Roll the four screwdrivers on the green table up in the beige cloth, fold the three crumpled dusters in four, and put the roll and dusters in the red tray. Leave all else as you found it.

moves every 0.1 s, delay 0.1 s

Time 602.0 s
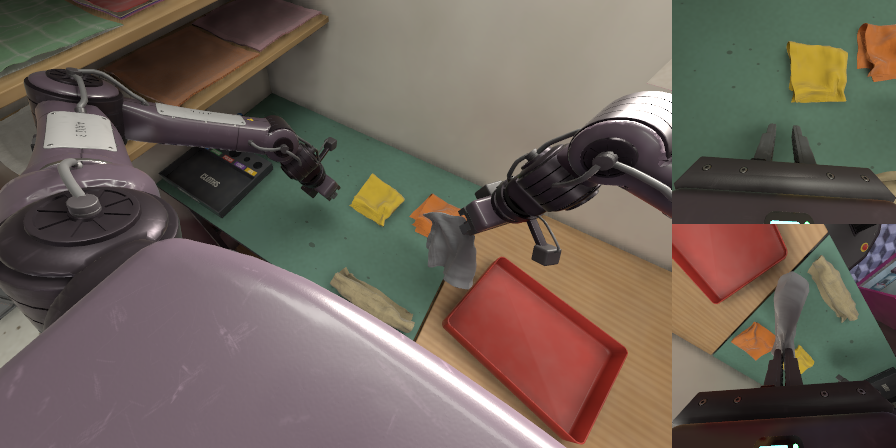C559 R566618318493597522405500468003e615547242 L496660371530591530572499430022e413559327 E535559

R525492470500505500500e512477467
R524495468499506500500e510480466
R523498467500507500500e508485465
R522500466500507500500e508493463
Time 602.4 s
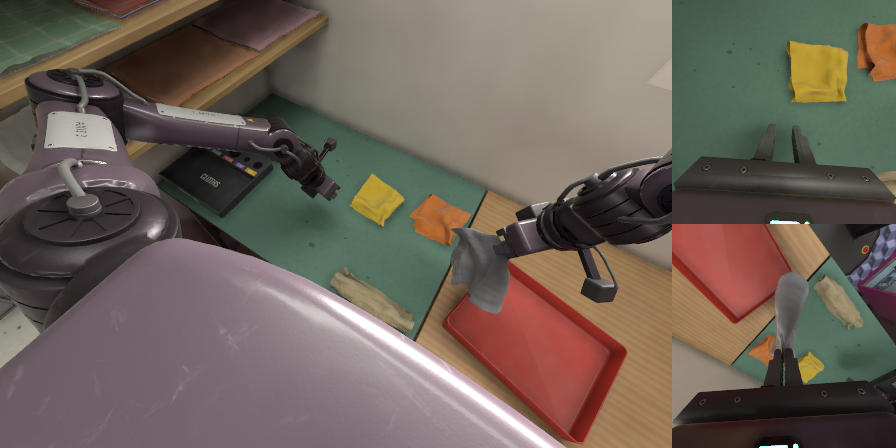C559 R578614303495597522403500477003e621537226 L496660371530591530572499430022e413559327 E535559

R522500465500507500500e506500463
R521501465500507500504
R521501465500507500500
R522502466499507500500
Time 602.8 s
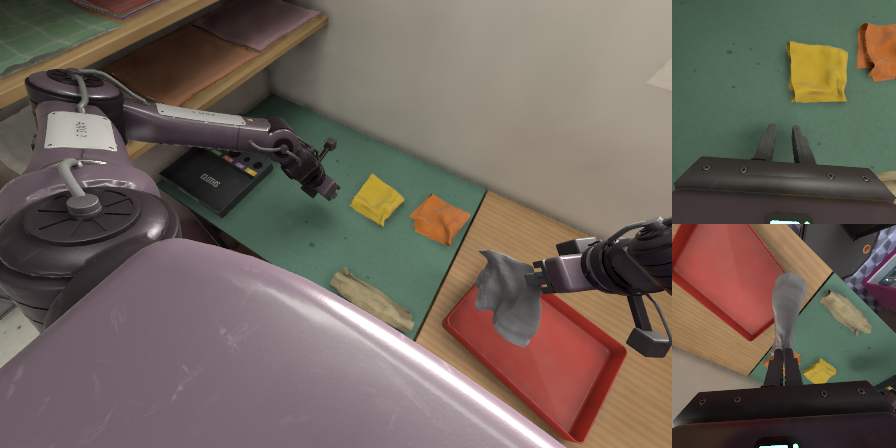C559 R588615288498597523401500488003e624537208 L496660371530591530572499430022e413559328 E535559

R522505468499507500500
R522512471500506500500
R521518475500505500500
R516516482
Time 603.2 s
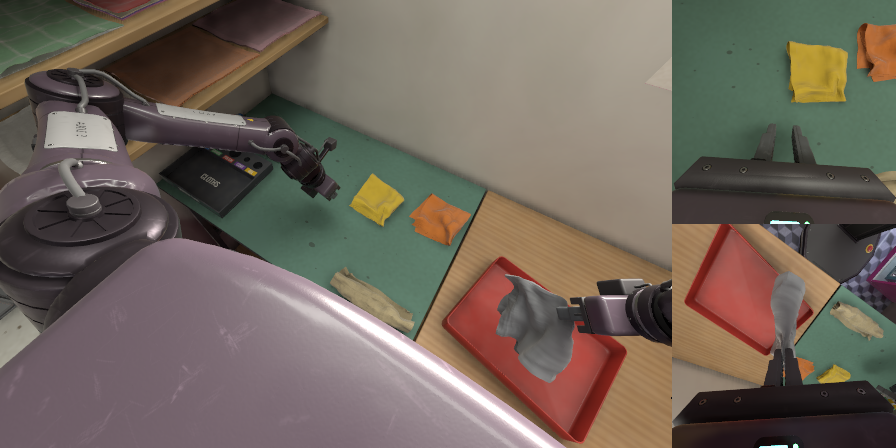C559 R598618275500597522400500499003e624541191 L496660372530591530572499430022e413559328 E535559

R510511490500502499500
R504505495
hold
R499499499
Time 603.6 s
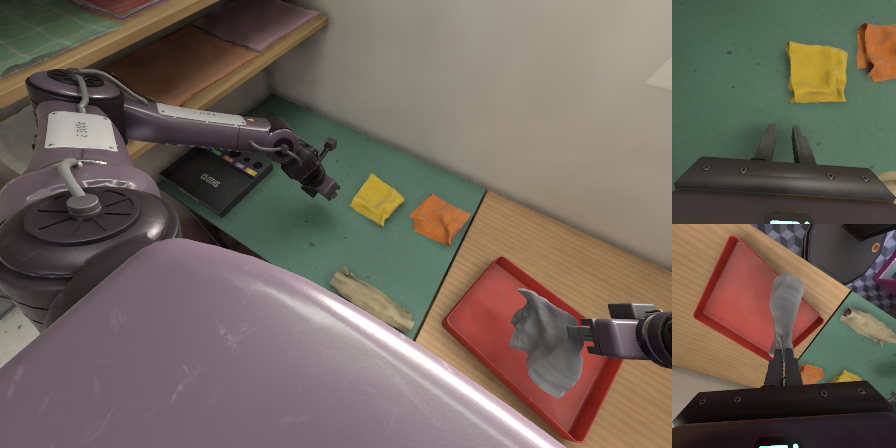C559 R603623270501597522400501502003e622544185 L496660372530591530572499430022e413559328 E535559

hold
hold
hold
hold
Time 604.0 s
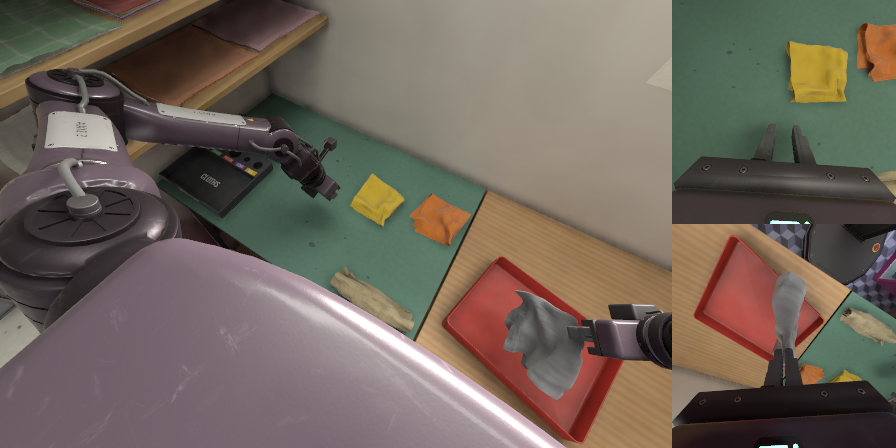C559 R603623270501597522400501502003e622544184 L496660372530591530572499430022e413559328 E535559

hold
hold
hold
hold
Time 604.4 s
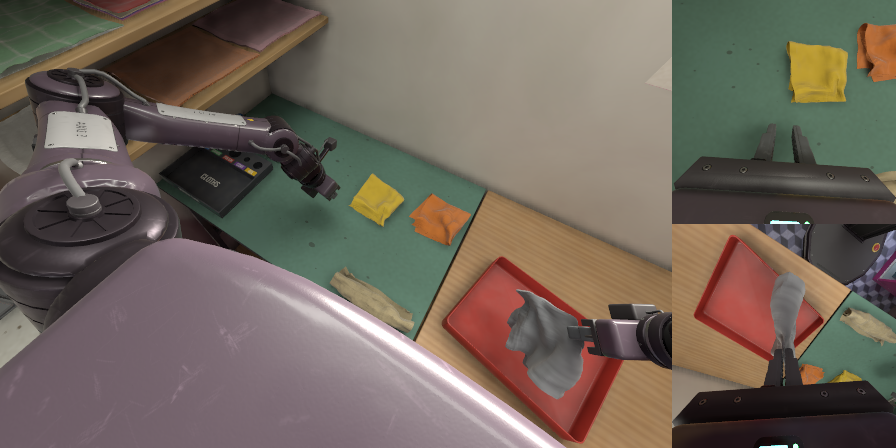C559 R603623270501597522400501502003e622544184 L496660372530591530572499430022e413559328 E535559

hold
hold
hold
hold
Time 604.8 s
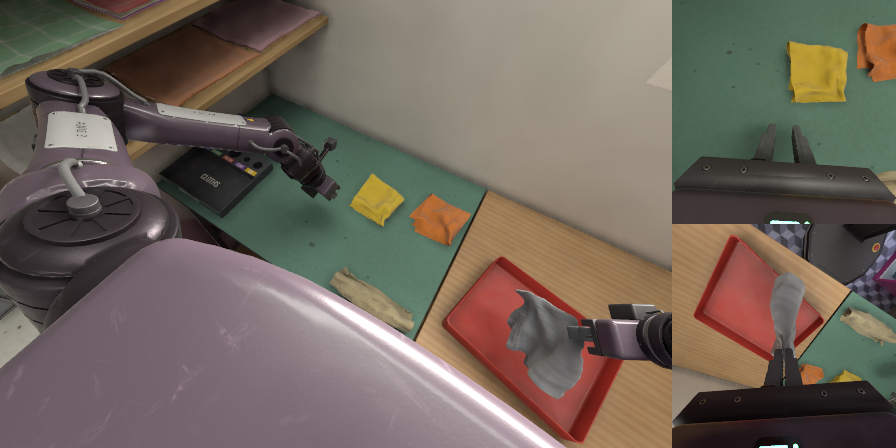C559 R603623270501597522400501502003e622544184 L496660372530591530572499430022e413559328 E535559

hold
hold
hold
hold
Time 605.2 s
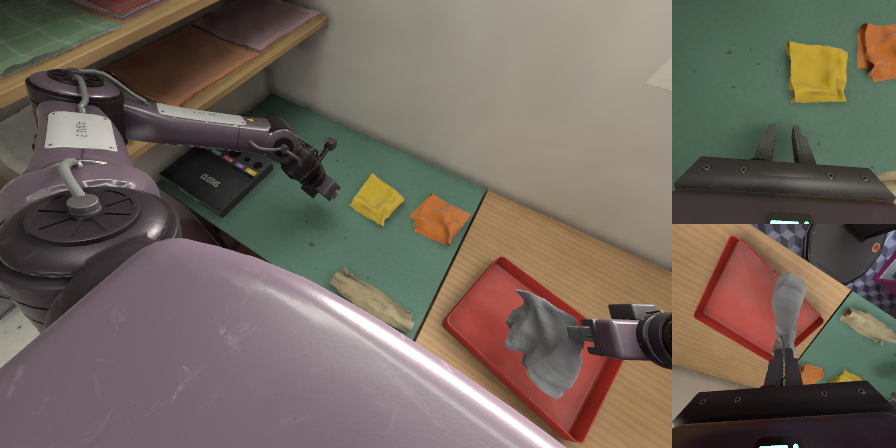C559 R603623270501597522400501502003e622544184 L496660372530591530572499430022e413559328 E535559

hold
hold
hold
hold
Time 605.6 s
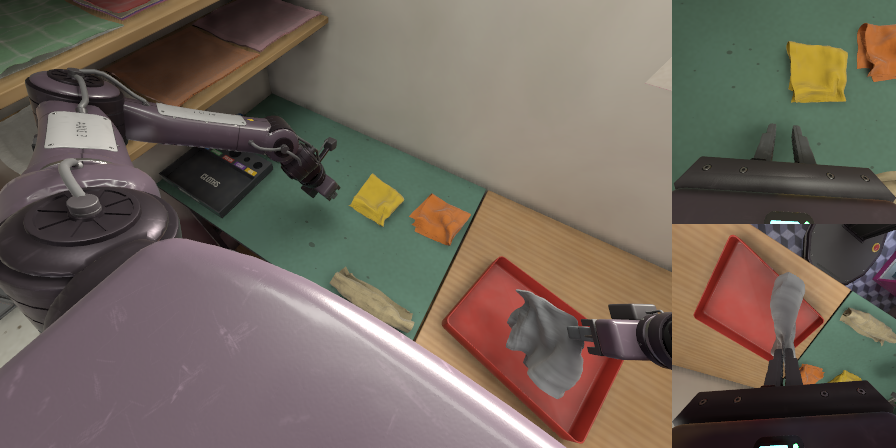C559 R603623270501597522400501502003e622544184 L496660372530591530572499430022e413559328 E535559

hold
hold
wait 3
R502507500
R505516501
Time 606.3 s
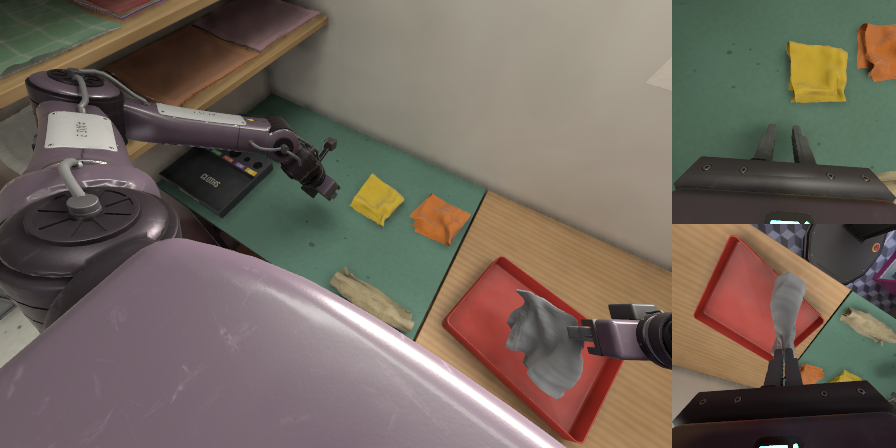C559 R603623270501597522400501502003e622544184 L496660372530591530572499430022e413559328 E535559

R510523502
R516527502
R522525500
R527520499e500502502
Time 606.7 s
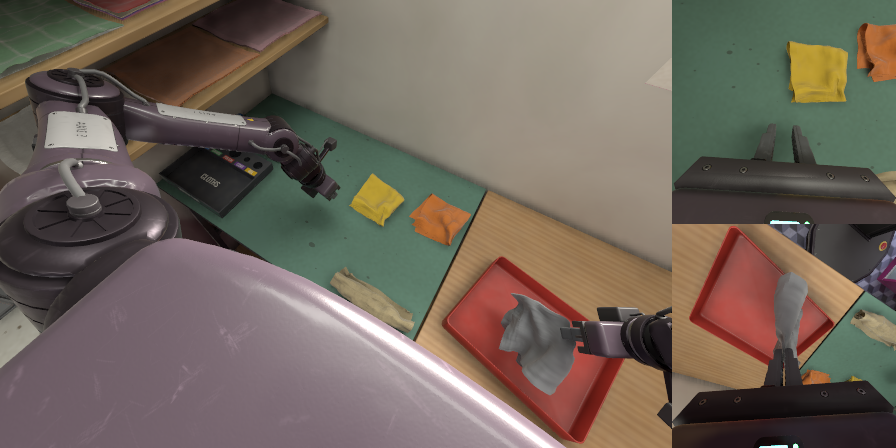C559 R609634271501598522400500502003e623547186 L496660372530591530572499430022e413559328 E535559

R529517497e500501501
R530516497e501501502
R529518498
R526520498
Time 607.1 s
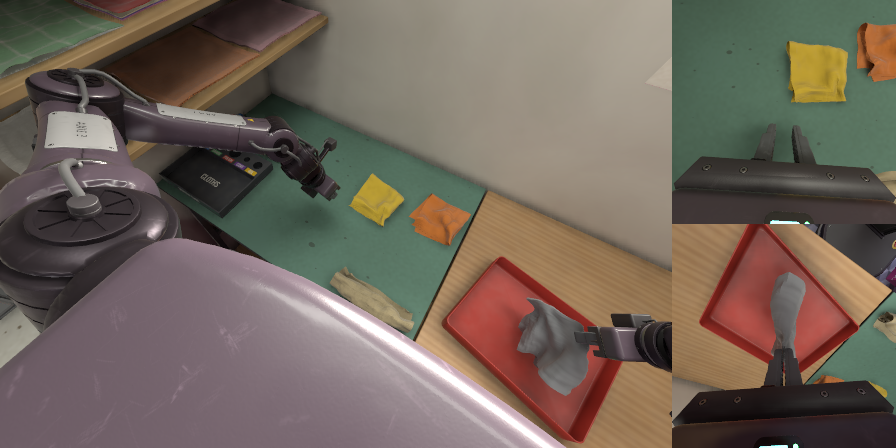C559 R622643271501598522400500502003e622548186 L496660372530591530572499430022e413559328 E535559

R525522498
R525523498
R524524498
R523524498
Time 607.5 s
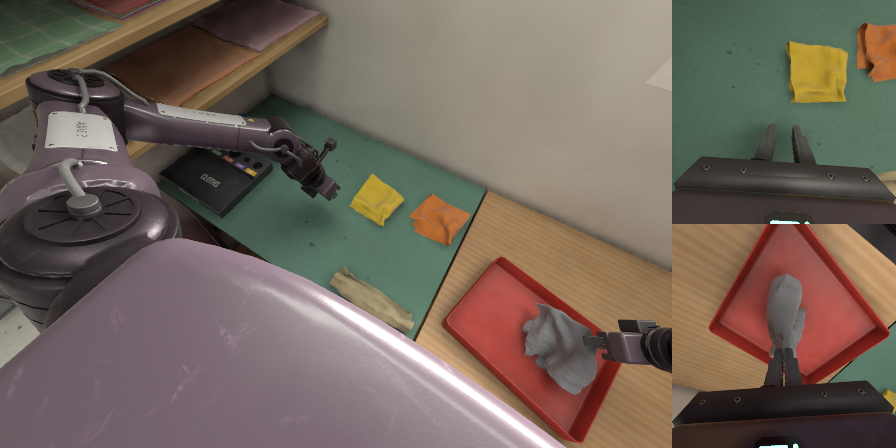C559 R634653270501598522400500502003e623550189 L496660372530591530572499430022e413559328 E535559

R523524498
R523524498
R522525499
R522525499
